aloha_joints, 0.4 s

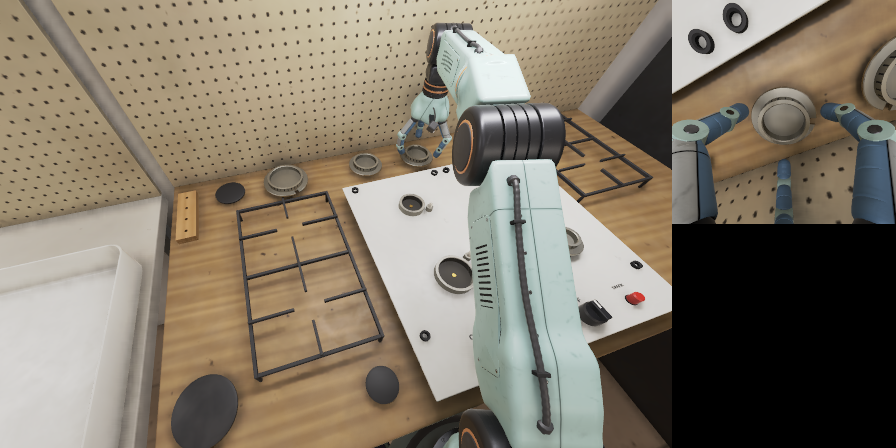R joints 21 45 40 4 83 -55, 611 -226 871, 0 0 -100, 83 56 0, 92, tips 0 -53 147, 47 27 147, -47 27 147. Torso joints 109. Base. Head -17 53. Camera 64 188 1350, 58 -18 -79, -30 -96 0
[0.364, 0.786, 0.707, 0.075, 1.444, -0.955, 0.64, 0.000, -0.053, 0.147, 0.047, 0.027, 0.147, -0.047, 0.027, 0.147, 0.109, 0.000, 0.000, 0.000, -0.300, 0.918]

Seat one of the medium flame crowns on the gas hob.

[0.363, 0.787, 0.763, 0.075, 1.386, -0.959, 0.47, 0.000, -0.046, 0.147, 0.032, 0.018, 0.147, -0.033, 0.019, 0.147, 0.109, 0.000, 0.000, 0.000, -0.300, 0.918]
